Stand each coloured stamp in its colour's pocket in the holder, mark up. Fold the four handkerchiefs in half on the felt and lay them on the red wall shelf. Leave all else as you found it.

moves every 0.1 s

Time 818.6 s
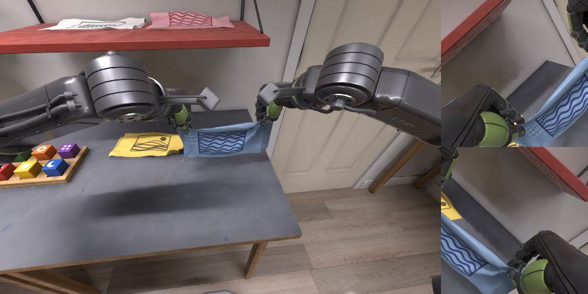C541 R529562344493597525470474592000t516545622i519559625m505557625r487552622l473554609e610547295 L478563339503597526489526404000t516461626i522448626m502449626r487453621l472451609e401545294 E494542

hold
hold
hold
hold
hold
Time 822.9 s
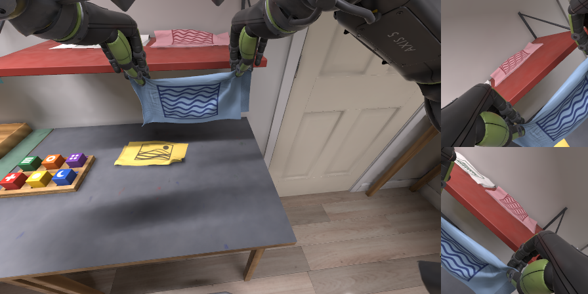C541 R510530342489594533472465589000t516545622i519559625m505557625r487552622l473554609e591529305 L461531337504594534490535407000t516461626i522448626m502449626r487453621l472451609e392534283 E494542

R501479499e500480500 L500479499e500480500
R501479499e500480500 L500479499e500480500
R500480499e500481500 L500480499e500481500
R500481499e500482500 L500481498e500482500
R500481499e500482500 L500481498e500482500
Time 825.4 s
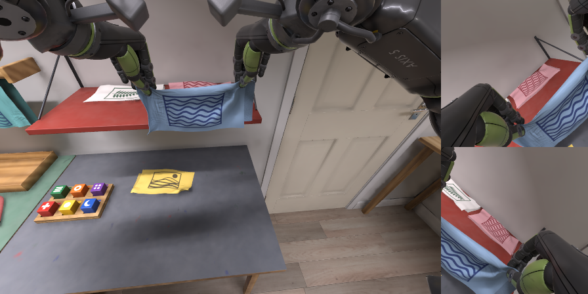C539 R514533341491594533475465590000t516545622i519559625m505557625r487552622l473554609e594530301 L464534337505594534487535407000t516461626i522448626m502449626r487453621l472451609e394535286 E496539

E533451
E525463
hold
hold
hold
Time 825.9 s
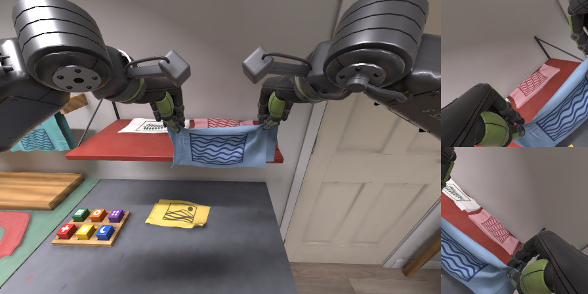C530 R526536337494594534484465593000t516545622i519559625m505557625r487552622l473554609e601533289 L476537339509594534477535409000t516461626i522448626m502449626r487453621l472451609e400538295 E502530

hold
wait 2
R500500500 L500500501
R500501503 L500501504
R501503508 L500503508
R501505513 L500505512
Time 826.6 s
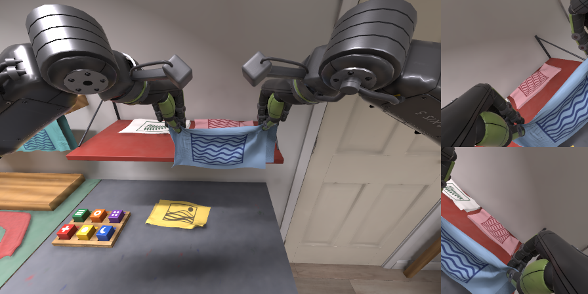C529 R526537340494594534484465593000t516545622i519559625m505557625r487552622l473554609e601534290 L476539342508594534477535409000t516461626i522448626m502449626r487453621l472451609e401539296 E502530

R501507517 L501507516
R500509518 L501508519
R500509519 L500509519
R500508519 L500509519500500500500
R500508518 L500508518
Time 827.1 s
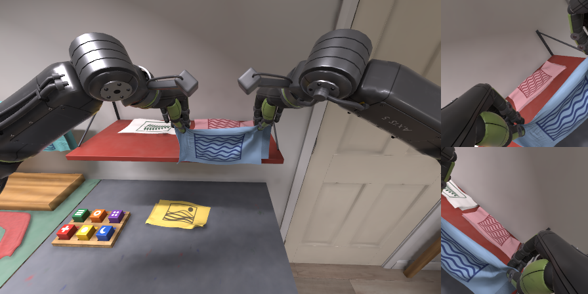C530 R526543351494594534484466593000t516545622i519559625m505557625r487552622l473554609e600538292 L476544353508594533477534409000t516461626i522448626m502449626r487453621l472451609e402544297 E502530

R501509517 L500508518
R501508516500499500500 L501508516
R501508515 L501507515
R501508514 L501508514
R500508513 L501508513
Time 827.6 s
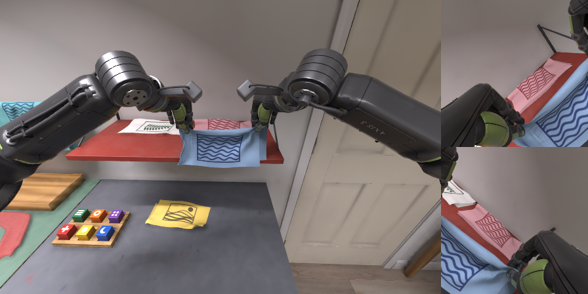C530 R526548360494594533483466593000t516545622i519559625m505557625r487552622l473554609e598542294 L476549362508594533477534409000t516461626i522448626m502449626r487453621l472451609e403547299 E502530

R500508512 L501508512
R501507512 L501508513
R501507513 L500507513e503501502
R501508513 L500507512500500500500e503501502
R501509512 L500507512
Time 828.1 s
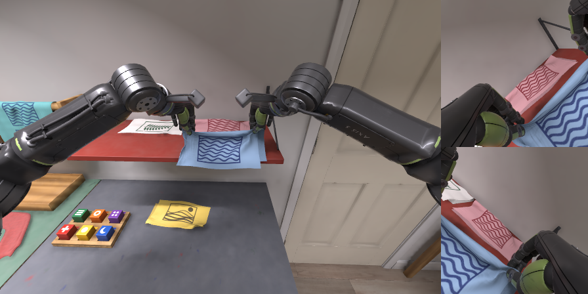C530 R527553368494594533483466593000t516545622i519559625m505557625r487552622l473554609e597545295 L476554370508594533477534409000t516461626i522448626m502449626r487453621l472451609e405549300 E502530

R500508511499500500500 L501508512499500500500
R500508512 L501509512
R500508512499500499500 L501509511499500500500
R501508511 L501508511499500500500
R501507511499500500500 L501507511499500500500
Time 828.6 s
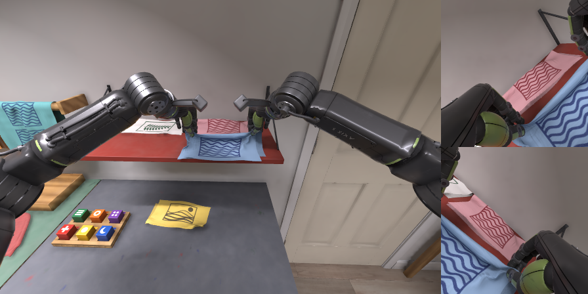C530 R527558375495595531483468593000t516545622i519559625m505557625r487552622l473554609e594547297 L477559377508595530477531408000t516461626i522448626m502449626r487453621l472451609e408552302 E502530

R501507511 L501507510499500501500
R500507510499501500500 L501507510
R500507510 L501507511500500500500
R501507510499500500500 L500506510499500500500
R501506510 L500505510
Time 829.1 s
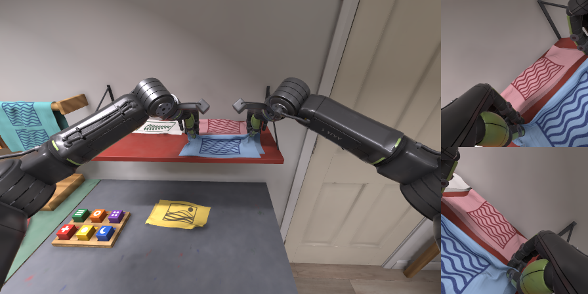C530 R527562382495596529484471594000t516545622i519559625m505557625r487552622l473554609e591549299 L477564383507596528477529407000t516461626i522448626m502449626r487453621l472451609e411553304 E502530

R500505509499500500500 L501505510499500500500
R500504508 L501504509
R501503507 L501503507
R501501505500500500500 L500502504500500500500
R500500502 L500500502
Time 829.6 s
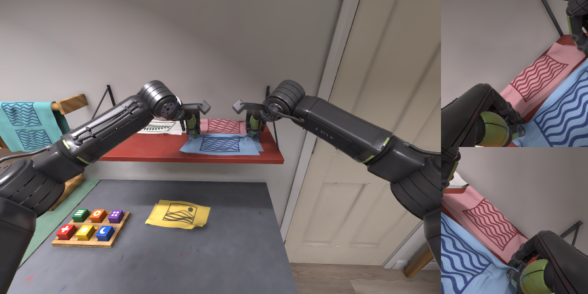C530 R527565386495596528484472595000t516545622i519559625m505557625r487552622l473554609e588549300 L477566388507596527477528407000t516461626i522448626m502449626r487453621l472451609e414554305 E502530

hold
L500499499
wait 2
R500499499499500499500t502519491i501485494m500494497r500502500l499502500 L500499499499500501500t503468485i497517492m502508495r500498500l500498501
Rt501503498i501495498m499501499r500508500l500506500 Lt501486493i499502499m502498498r499490501l498491502
R500499499500500500500t499486502i501506500m499509500r500512500l499514500 L500499498500500500500t499507499i499489500m501488500r500484501l499480501
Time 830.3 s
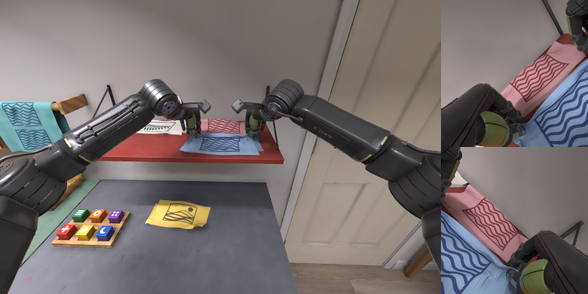C530 R527565386496596527483473595000t516545622i521559625m504558625r487554622l472556609e588549301 L477566388507596526476527407000t517460625i524447626m502448625r487450622l472449610e415554306 E502530

Rt499479502i500511500m500511500r500515500 Lt498516499i497484499m501484500r500484500l500480500
Rt499478503i500512501m500510501r500511500l500510500 Lt499520500i498483498m501484500r501490499l501486499
Rt500488501i500507500l501506500 Lt499512500i499490499m501491500r501492499l501494499
Rt500497500i500502500 Lt500503500i500497500m501497500
hold
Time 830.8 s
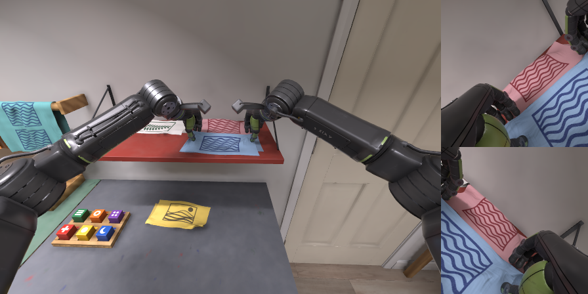C530 R527565386496596527484473595031t515524624i521570625m504570625r487570622l473571610e588549301 L477566388507596526476527407032t515477624i521430625m504430625r488432621l472429609e414554306 E502530

Lm500501500
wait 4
R500498498
hold
R499499498
hold
hold
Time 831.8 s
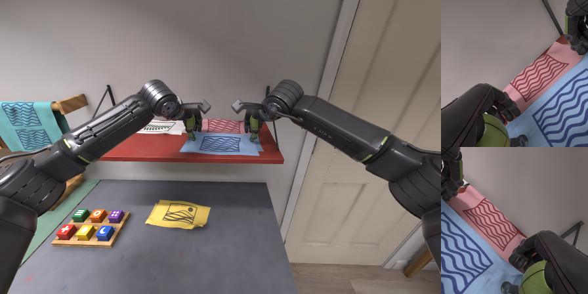C530 R527565386496596527484473595030t515524624i521570625m504570625r487570622l473572610e588549301 L477566388507596526476527407030t515476624i521431625m504431625r488431621l472428609e414554306 E502530

R500497499 L501498499
R501495499 L501495499
R501492499 L500492499
R500489498 L500489498
R500487497 L500487497
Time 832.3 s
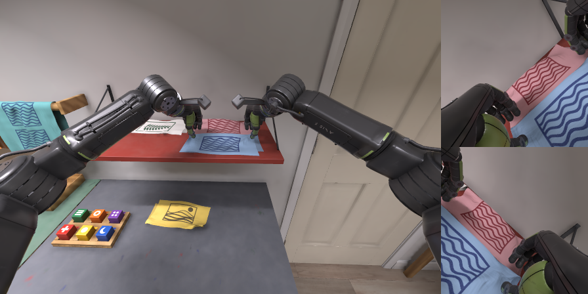C530 R527561386496596527483473595030t515524624i521570625m504570625r487570622l473572610e587548301 L477563388507596526476527407030t515476624i521431625m504431625r488431621l472428609e415553306 E502530

R500486495 L499486496
R500487493499500500500 L499487494499499500500
R500489490499501500500 L499489492498499501500
R500491487498502500500 L499490491
R500493486 L498491490498500501500
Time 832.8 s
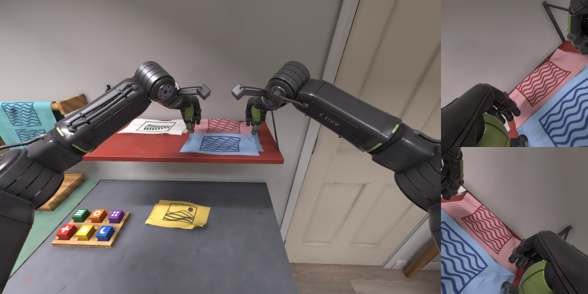C530 R527556381496597525485475596030t515524624i521570625m504570625r487570622l473572610e587544300 L476557385506597524477525406030t515476624i521431625m504431625r488431621l472428609e415549306 E502530

R499493486498501500500 L498493490e498493498
R499494488498501500500 L499494491499500500500
R499496492 L499496493499500500500
R500498495499501500500 L499497496
R500498497 L500498498
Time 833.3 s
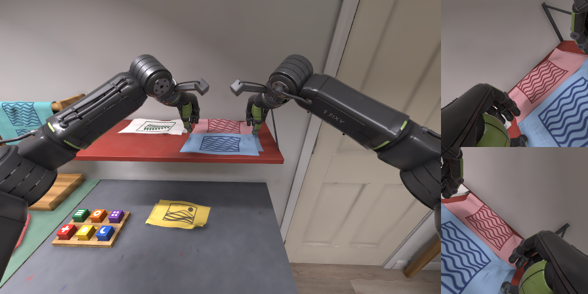C530 R527554377496597523487477596030t515524624i521570625m504570625r487570622l473572610e588543299 L476555382506597522477523405030t515476624i521431625m504431625r488431621l472428609e414547305 E502530

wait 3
R500499498
L500499498
R501501496 L499499496499500500500
R501504493 L497499494
R501507489500501499500 L495498489498501501500
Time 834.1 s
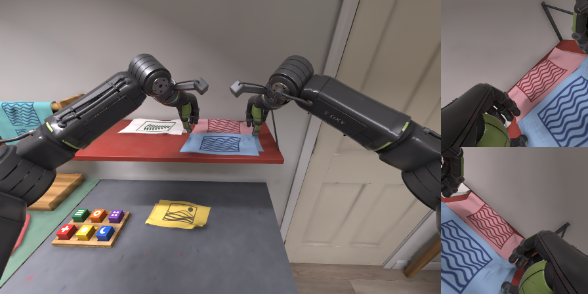C530 R527555376497597523487477596030t515524624i521570625m504570625r487570622l473572610e589543299 L475555381506598521477522405030t515476624i521431625m504431625r488431621l472428609e413547304 E502530

R501510485 L492499485497501501500
R500513483500502500500 L490498483497500501500
R500514483 L491498482497500501500
R500512487 L492498484497500501500
R501511492 L493499486
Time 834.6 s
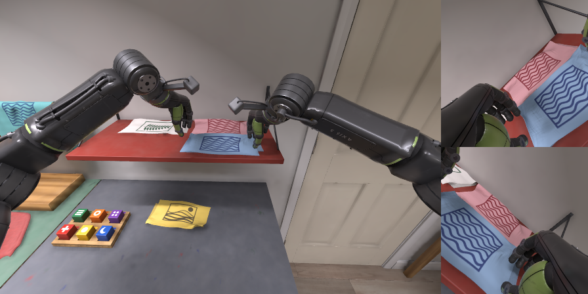C530 R527562369498597523489477597030t515524624i521570625m504570625r487570622l473572610e594546297 L471555372504599516476516404030t515476624i521431625m504431625r488431621l472428609e408547302 E502530

R501509497 L494499489498500501500
R500507499 L495499491498500501500
R500504499500501500500 L497498493
R500502498 L498499495499500500500
R500500498
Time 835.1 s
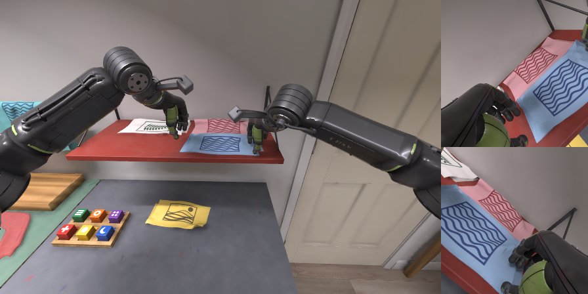C530 R527566368498597523490477597030t515525624i521570625m504570625r487570622l473572610e595548297 L468555368503599513476514404030t515476624i521431625m504431625r488431621l472428609e406547301 E502530

hold
Rt500499501
hold
hold
hold
Rt500498500
R500501499
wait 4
R501500500t500497501
R503500501
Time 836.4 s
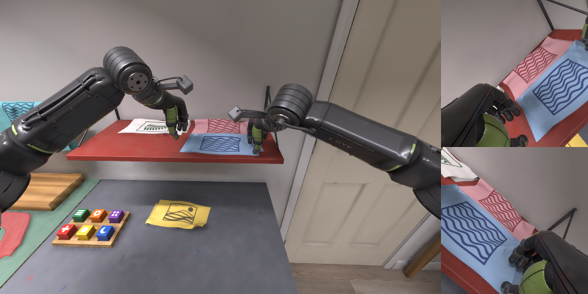C530 R527566368498597523490477597030t516524625i521570625m504570625r487570622l473572610e595548297 L468555368503599513476514404030t515476624i521431625m504431625r488431621l472428609e406547301 E502530

R504501502
R505501503t499498500
R505501503t498499500
R506500503
R506500502
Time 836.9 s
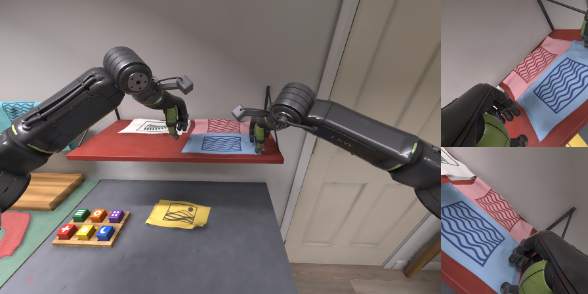C530 R529566370498597522490477597031t515523625i521570625m504570625r487570622l473572610e595548297 L468555368503599513476514404030t515476624i521431625m504431625r488431621l472428609e406547301 E502530

R505500502
R505500502
R505500502
R504500502t499500500
hold
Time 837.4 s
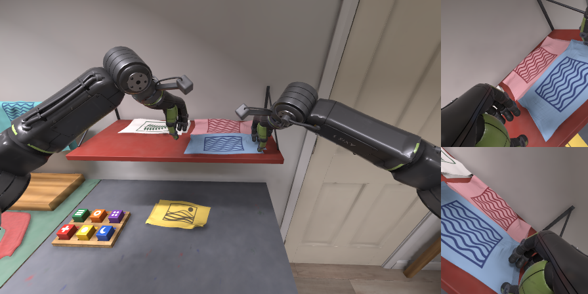C530 R531566372498597522490477597031t515524625i521570625m504570625r487570622l473572610e596548297 L468555368503599513476514404030t515476624i521431625m504431625r488431621l472428609e406547301 E502530

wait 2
R500498499 L501499498
R500496498t499500499 L501499496
R500491497 L502499494
R499487496500500500500t501500500 L502498492r500499500
R499485492499499500500 L505499488
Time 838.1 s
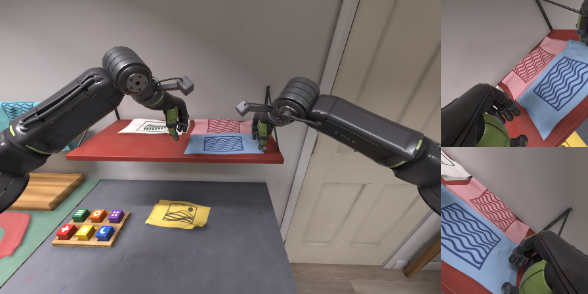C530 R531563371498597522490478597031t514524624i521570625m504570625r487570622l473572610e595547296 L469555366503599513476513404030t515476624i521431625m504431625r488430621l472428609e405547300 E502530

R500484486498499500500i500501500m500501500r500501500l500501500 L508499484t500501500i500499500m500499500r500498500l500499500
R502486478497499499500 L512500480499500500500
R503489471496498499500t500499500m500501500r500502500l500502500 L515501476498500500500t500502500m500498500l500498500
R505492465495498500500m500501500 L519502473498500500500i500499500e505495502
R507495461495498500500 L520502470498500501500
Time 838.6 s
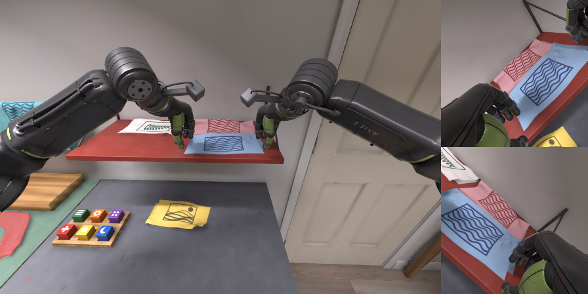C530 R532557358498599516487484598033t515523624i521571625m504571625r487572622l473573610e599543293 L476556355503599511476512404033t515477624i521430625m504429625r488429621l472427609e406546300 E502530

R509497460495498499500 L521503467497500501500
R511499460495498499500 L521504467
R511501463495498499500 L519503470498500500500
R510502469496498499500 L515503474
R507502478 L511502481
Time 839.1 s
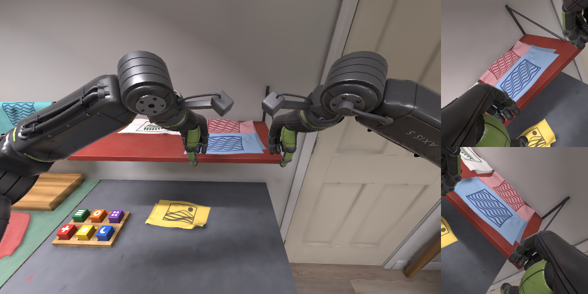C529 R537557338499600508483492598033t515523624i521571625m504571625r487572622l473574610e608543287 L486558339502600508476508403034t515477624i521429625m504429625r488429621l472426609e411544303 E502530

R503500486498499500500 L506501488499501501500
R501499493 L502500494
L500500498499500500500
R499499499
hold
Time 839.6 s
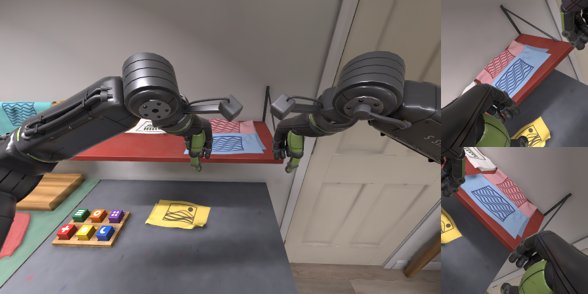C530 R538558335499600507482493598033t515523624i521571625m504571625r487572622l473574610e609543285 L488559337502600506476507403034t515477624i521429625m504429625r488429621l472426609e412543304 E502530

hold
hold
B500502500
B500510500
B500522500
B500534500
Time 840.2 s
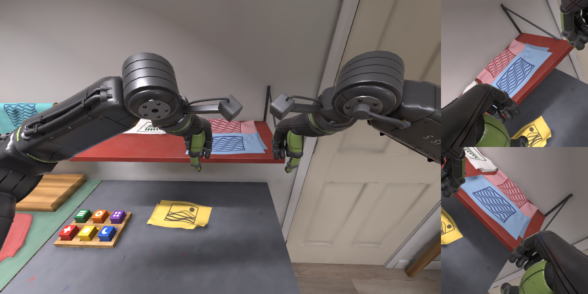C529 R538558335498600506482493598033t515523624i521571625m504571625r487572622l473574610e606543285 L487558337501600506476506403034t515477624i521429625m504429625r488429621l472426609e409543304 E502530

B500543500
B500550500
B500555499
B500558499
B500558500
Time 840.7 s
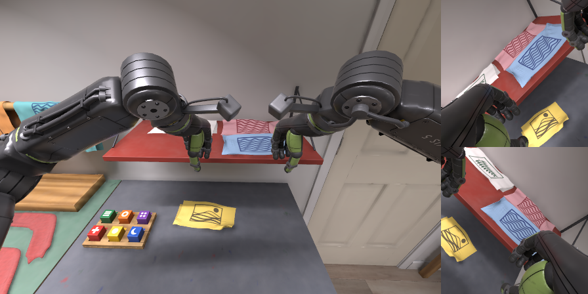C530 R538558335499600506482493598033t515523624i521571625m504571625r487572622l473574610e606543285 L488559337502600506476507403034t515477624i521429625m504429625r488429621l472426609e409543304 E502530

B500556500
B500552500
B500546500
B500537500
B500527500
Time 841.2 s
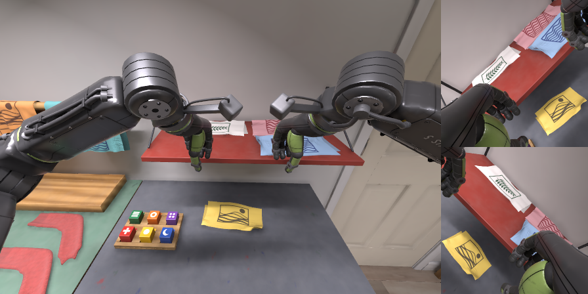C530 R539557335500600506482494598033t515523624i521571625m504571625r487572622l473574610e611543285 L488559337502600506476507403034t515477624i521429625m504429625r488429621l472426609e414543304 E502530

B500516500
hold
hold
hold
hold
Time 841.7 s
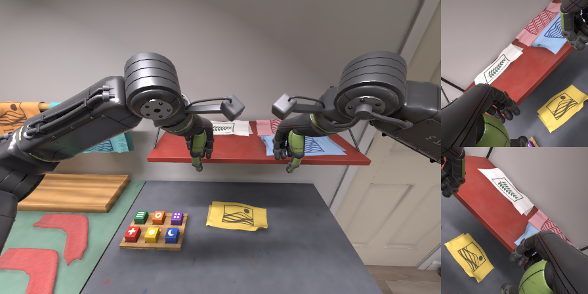C530 R539558335499600506482493598033t515523624i521571625m504571625r487572622l473574610e609543285 L488558336501600506476507403034t515477624i521429625m504429625r488429621l472426609e412543304 E502530

hold
hold
hold
hold
hold
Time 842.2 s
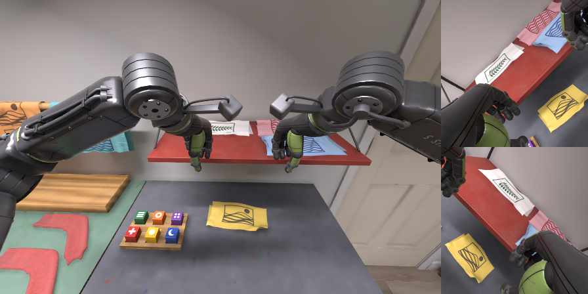C530 R538558335499600506482493598033t515523624i521571625m504571625r487572622l473574610e610543285 L488559337502600506476507403034t515477624i521429625m504429625r488429621l472426609e412543304 E502530

E498504
E490520
E480540
E475550
E480540
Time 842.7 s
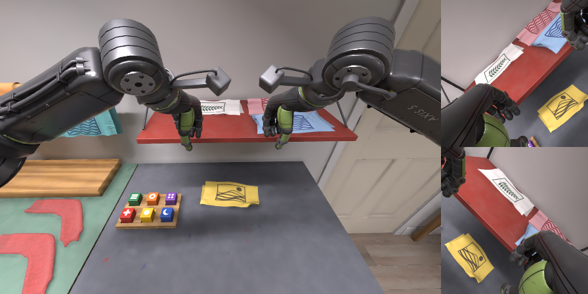C537 R531555338499600506476493597033t515523624i521571625m504571625r487572622l473574610e605540293 L481556336501600506482507402034t515477624i521429625m504429625r488429621l472426609e407540299 E498537

hold
hold
hold
hold
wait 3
R499501499 L499501499
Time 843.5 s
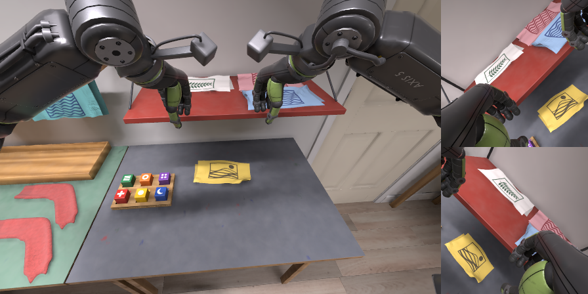C542 R527553340498600506472493596033t515523624i521571625m504571625r487572622l473574610e603538298 L477554336501600507486507401034t515477624i521429625m504429625r488429621l472426609e405538296 E496542

R499506499e499507501 L499506499e500508500
R500512498e499514501 L499512499e500514500
R500517498e500519500 L500517498e500518500
R500520499e500521500 L500520498e500521500
R500525499e500524500 L500525499e500525501
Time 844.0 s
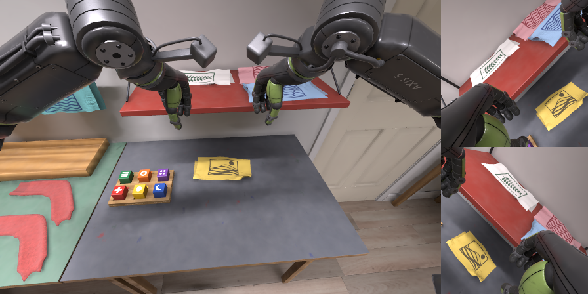C542 R527554340498600506472493596033t515523624i521571625m504571625r487572622l473574610e603540298 L477555336501600507486507401034t515477624i521429625m504429625r488429621l472426609e404540296 E496542

R499523499e500523501 L500523499e500524501
R499520499e500520501 L499520499e500521500
R499517499e500519500 L499517499e500518500
R500518498e500520500 L500518499e500519500
R500517498e499520500 L500517498e501520500
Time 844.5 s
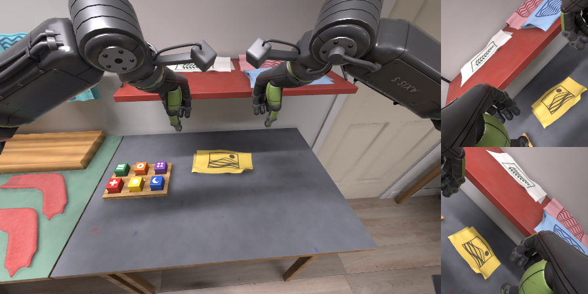C542 R527555340498600506472493596033t515523624i521571625m504571625r487572622l473574610e603539298 L477556337501600507486507401034t515477624i521429625m504429625r488429621l472426609e404540296 E496542

R500520499e500521500 L500520499e500522500
R499521499e499522501 L500521499e500522500
R499519499e499521501 L499519499e500521500
R500518499e499520500 L499518499e500520500
R500520499e500521500 L500520499e500521500
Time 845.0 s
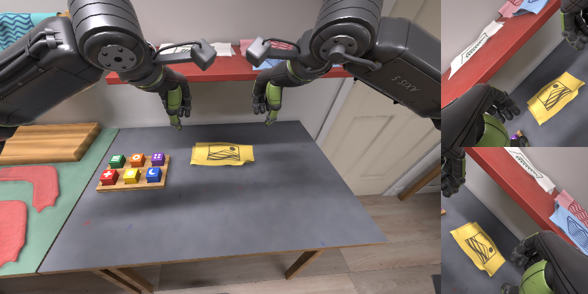C542 R527555340498600506472493596033t515523624i521571625m504571625r487572622l473574610e603539298 L477555337501600507486507401034t515477624i521429625m504429625r488429621l472426609e404539296 E496542

R500521499e500522500 L500521499e500522500
R500520499e499522501 L500520499e500522500
R500519499e499521501 L499519499e500521500
R499518499e500520500 L499518499e500520500
R499517499e499519500 L500518499e501520500
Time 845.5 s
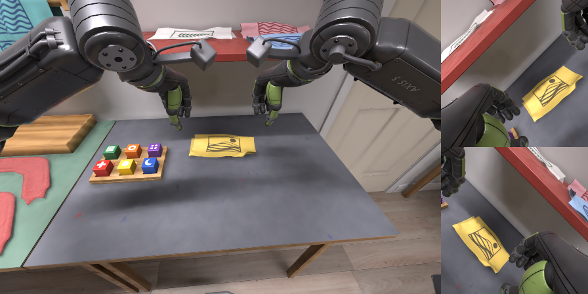C541 R527555340498600506472493596033t515523624i521571625m504571625r487572622l473574610e603539298 L477555337501600507486507401034t515477624i521429625m504429625r488429621l472426609e404539296 E496542

R500514499e498518501 L500514499e502518500
R500509499e499512501 L500508498e501512500
hold
L500500499
hold
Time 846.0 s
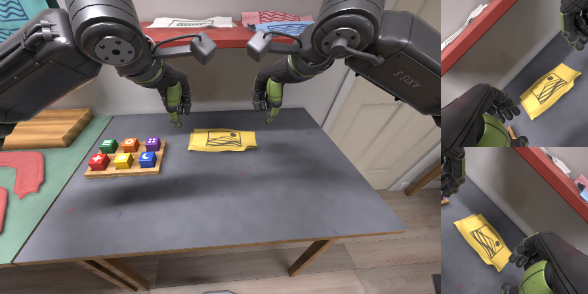C541 R527553340498600506472493596033t515523624i521571625m504571625r487572622l473574610e603538299 L477554337501600507486507401034t515477624i521429625m504429625r488429621l472426609e405539296 E496542

hold
hold
R500503499 L499504500
R500508500 L499509501
R500517502 L500516502
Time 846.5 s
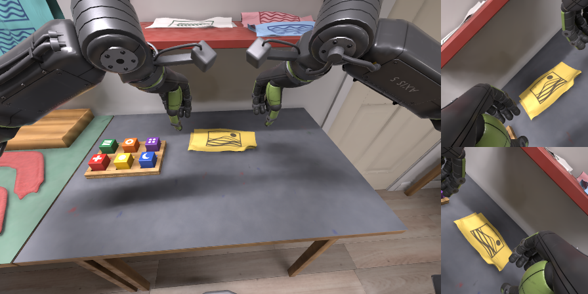C541 R527556341498600506472493596033t515523624i521571625m504571625r487572622l473574610e603539298 L477557338501600507486507401034t515477624i521429625m504429625r488429621l472426609e404540296 E496542

R499524504499500500500 L500523504499500500500
R499530506 L500530507
R500534509 L500534509
R500534511499501500500 L499535511499500500500
R499533513 L499533513
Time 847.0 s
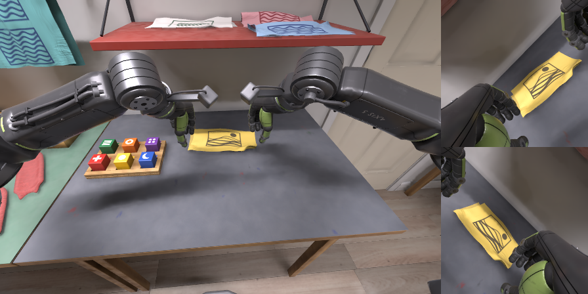C541 R527574346498600504473496596033t515523624i521571625m504571625r487572622l473574610e605548299 L477575343501600504486504401034t515477624i521429625m504429625r488429621l472426609e403550297 E496542

R498531516 L499530516
R499529517500500499500 L499528518500500500500
R499525518 L500525518499500500500e501511501
R499522518500500500500 L500522517
R498516515 L499516516
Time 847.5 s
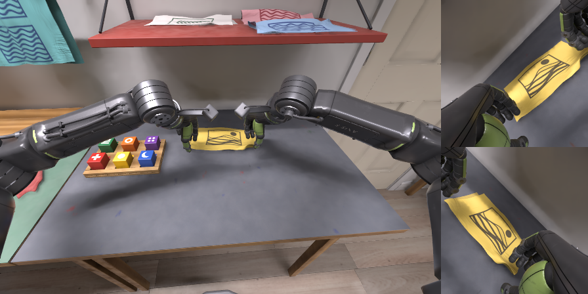C542 R526587356499600503473497596033t515523624i521571625m504571625r487572622l473574610e603555300 L476588352500600503486503401034t515477624i521429625m504429625r488429621l472426609e404556297 E496542

R498511513500500500500 L499511513
R499507509 L500507509
R500503505 L500503505
R500501501 L500501502
hold
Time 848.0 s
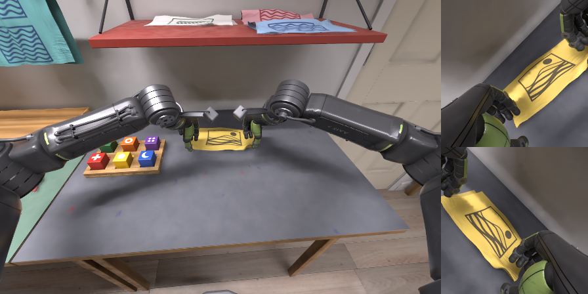C542 R526590360499600503473497596033t515523624i521571625m504571625r487572622l473574610e601557301 L476591357500600503486503401034t515477624i521429625m504429625r488429621l472426609e405558298 E496542

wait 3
L499499499
R499498500 L498499499
hold
hold
R499499499
hold
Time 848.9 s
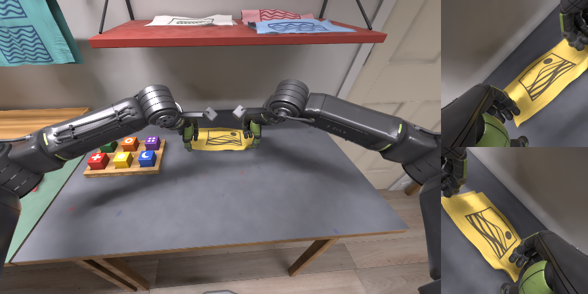C542 R526590360499600503473497596033t515523624i521571625m504571625r487572622l473574610e601557302 L476591357500600503486503401034t515477624i521429625m504429625r488429621l472426609e405559298 E496542

hold
R500500501 L500499501
R501501503 L500500503
R502502505 L500502507
R502504508 L499505511
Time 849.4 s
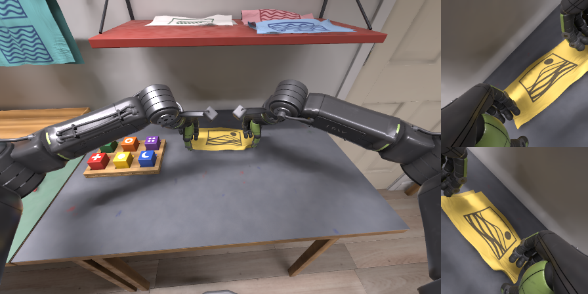C542 R526591362499600503473497596033t515523624i521571625m504571625r487572622l473574610e601557302 L476592358500600503486503401034t515477624i521429625m504429625r488429621l472426609e406559298 E496542

R502505510 L499506513
R502507510 L499507513
R502508508 L500508510
R502509505500499500500 L500509507
R501510503 L500509504
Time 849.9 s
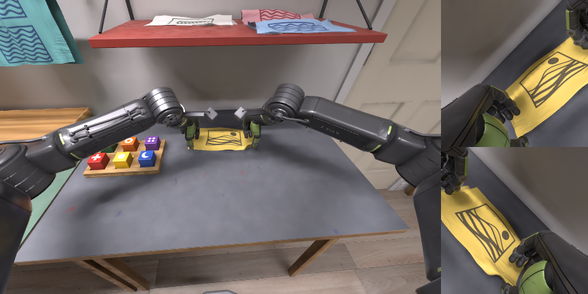C542 R527595366499600503473497596033t515523624i521571625m504571625r487572622l473574610e600559302 L476596364500600503486503401034t515477624i521429625m504429625r488429621l472426609e408561299 E496542

R500510501 L500509502
R500509500 L499508500
R500507500 L499507500
R500505499 L500505499
R500502499 L500502499499500500500
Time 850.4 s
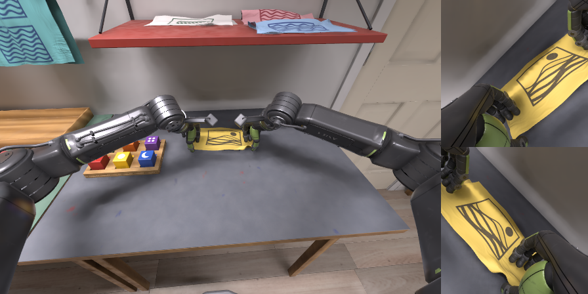C542 R528600367499600503472497596033t515523624i521571625m504571625r487572622l473574610e600561302 L476601366500600503486503401034t515477624i521429625m504429625r488429621l472426609e408564299 E496542

R500500499 L500500499
hold
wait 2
R499500499 L499500499
R499501499 L499501499
R500501499 L500502499
